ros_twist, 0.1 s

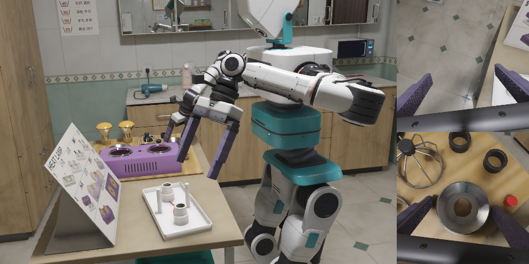R 368 -499 34, 27 -38 -88, -81 -58 0, 123. L 490 403 269, 47 17 -87, 34 -94 0, 128. Base. Camera 697 1232 625, -24 -92 -30, -96 26 -4

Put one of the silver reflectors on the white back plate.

right_twist: {linear: {x: 0.005, y: -0.004, z: -0.018}, angular: {x: 0.00, y: 0.00, z: 0.00}}
right_gripper: {position: 0.123}
left_twist: {linear: {x: 0.000, y: 0.000, z: 0.000}, angular: {x: 0.00, y: 0.00, z: 0.00}}
left_gripper: {position: 0.128}
cmd_vel: {linear: {x: 0.000, y: 0.000}, angular: {z: 0.00}}
